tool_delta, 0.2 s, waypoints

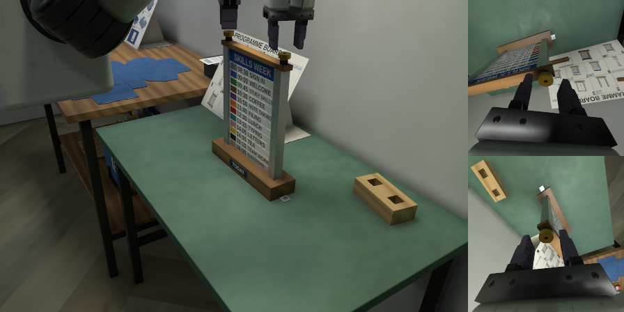R 114 226 888, 0 100 0, -98 0 -19, 45. L -13 227 1093, 0 100 0, -10 0 100, 45. Camera 1337, 0 50 87, 100 -1 0

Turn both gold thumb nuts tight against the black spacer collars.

R522511480500500475500 L524508480500500476500
